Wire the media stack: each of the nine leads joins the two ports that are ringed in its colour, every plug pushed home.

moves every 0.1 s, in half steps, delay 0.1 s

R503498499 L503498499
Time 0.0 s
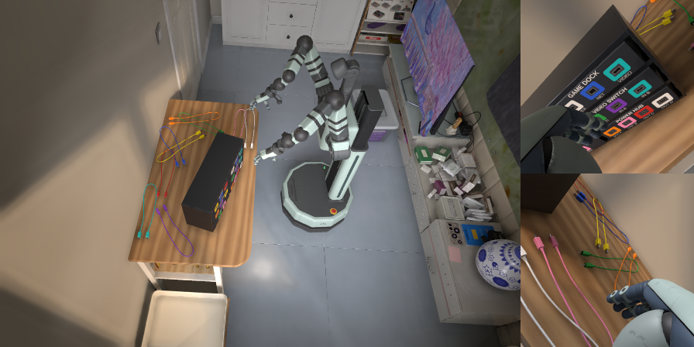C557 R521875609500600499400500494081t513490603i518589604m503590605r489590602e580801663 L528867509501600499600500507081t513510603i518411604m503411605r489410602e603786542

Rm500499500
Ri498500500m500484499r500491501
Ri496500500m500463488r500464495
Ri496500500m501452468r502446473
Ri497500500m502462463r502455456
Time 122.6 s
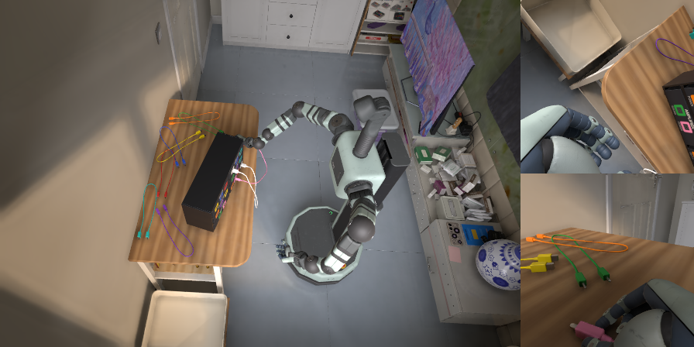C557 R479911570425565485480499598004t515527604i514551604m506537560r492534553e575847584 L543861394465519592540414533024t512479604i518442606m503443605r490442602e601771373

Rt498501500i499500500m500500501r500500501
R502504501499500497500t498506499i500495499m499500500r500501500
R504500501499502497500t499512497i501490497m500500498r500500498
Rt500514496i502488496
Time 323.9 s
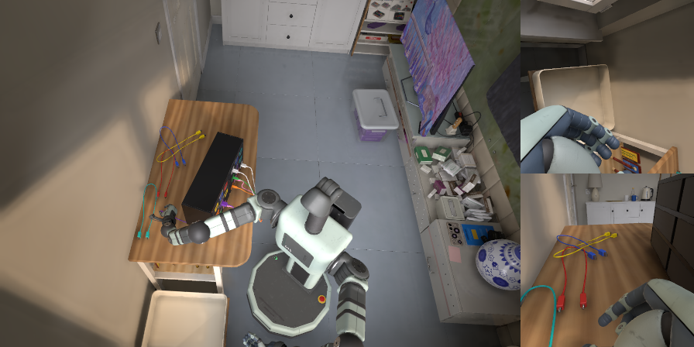C557 R399899452437566541555500583013t513521604i513558605m505536562r492534555e459819389 L508869303425493566537413533024t512479604i518442606m503443605r490442602e583790283

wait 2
R502498501
R502500501
R499510502500498500500
R499522502
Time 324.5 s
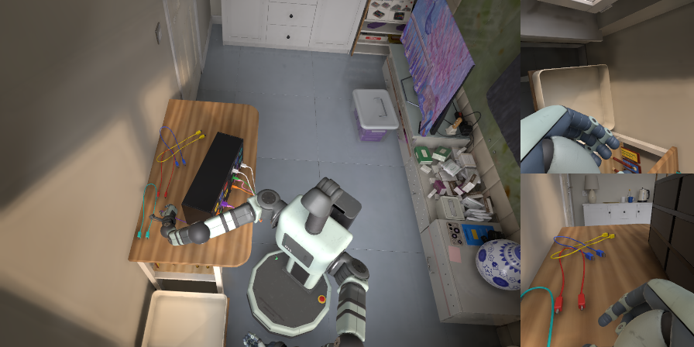C557 R400900453438566542556500583013t513521604i513558605m505536562r492534555e458821389 L508869302425493566537413533024t512479604i518442606m503443605r490442602e583790283

R497532501499496502500
R497540501
R500536500
R502524501
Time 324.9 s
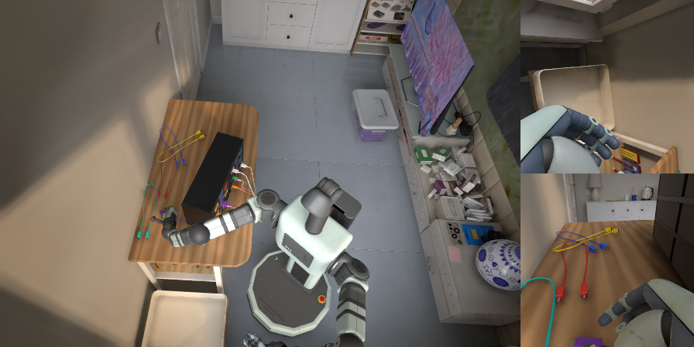C557 R399907453437566541555500584013t513521604i513558605m505536562r492534555e458827390 L508869302425493566537413533024t512479604i518442606m503443605r490442602e583790283

R502512501
R503506499
R503502499
hold
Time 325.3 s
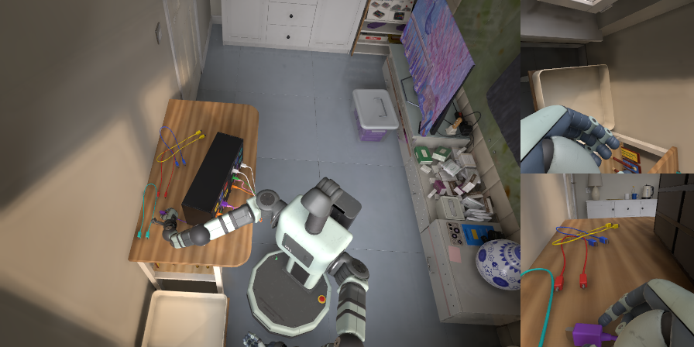C557 R399911453437565541555500584013t513521604i513558605m505536562r492534555e458831391 L508869302425493566537413533024t512479604i518442606m503443605r490442602e583790283

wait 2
R502498501
R501500503t500503500i500497500
R502506505500498500500t500504500i500495500
R502506505500496500500t500504500
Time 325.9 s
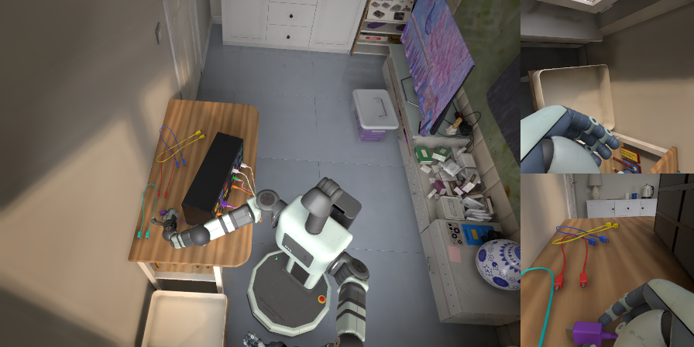C557 R398911453436565541554500584012t513522604i513556605m505536562r492534555e458832391 L508869302425493566537413533024t512479604i518442606m503443605r490442602e583790283

R503502503t500504500i501495500
Rt500504500i501495500
Rt500504500i501495500
R502498501t500504500i500499500
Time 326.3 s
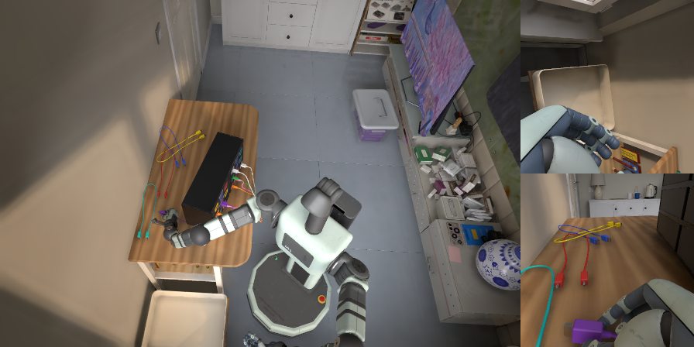C557 R399912454436566540553500585005t513526604i513552606m505537562r492534555e458832392 L508869302425493566537413533024t512479604i518442606m503443605r490442602e583790283

Rt500505498i500494498
Rt501511497i502488496m500500498r500500498
Rt501516495i503483494m500500497
Rt501515495r500500497
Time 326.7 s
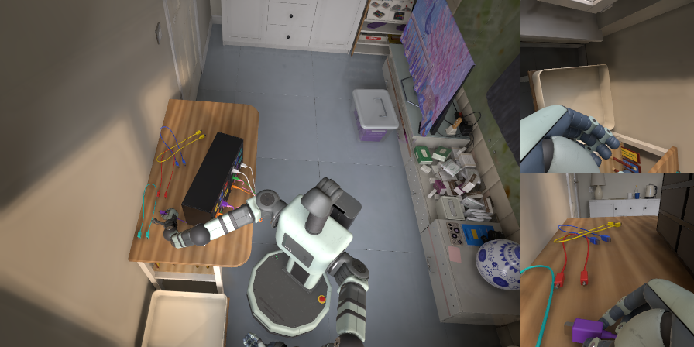C557 R399912454436566540553500585003t513528604i513550605m505537561r492534555e458832392 L508869302425493566537413533024t512479604i518442606m503443605r490442602e583790283

R502494501m500500497
R502486501t501515495m500500497r500500498
R502476501r500500498
R502466501
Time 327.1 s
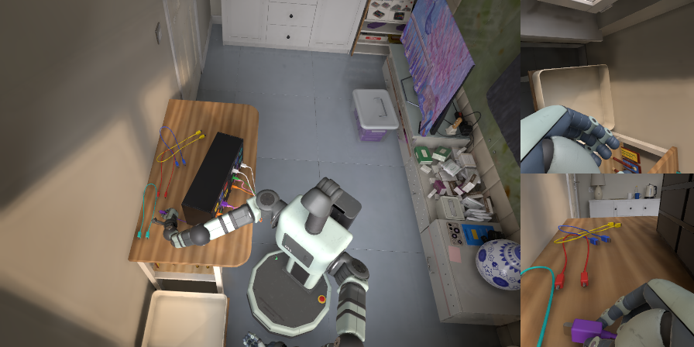C557 R399911454436566540553500585002t513528604i515549606m505537558r492534552e458831391 L508869302425493566537413533024t512479604i518442606m503443605r490442602e583790283

R502456501i501484494m500500497r500500498
R502456501
R502466501r500500498e503474488
R503480499
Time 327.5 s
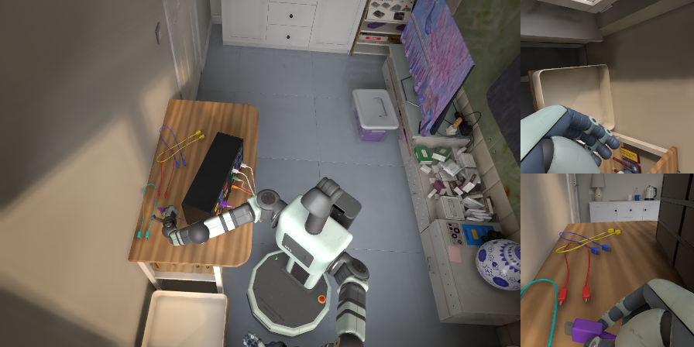C557 R399903454436566540553500585002t512528605i513549606m506537555r492534550e458823390 L508869302425493566537413533024t512479604i518442606m503443605r490442602e583790283

Ri503485494m500501498r500501498
hold
hold
hold
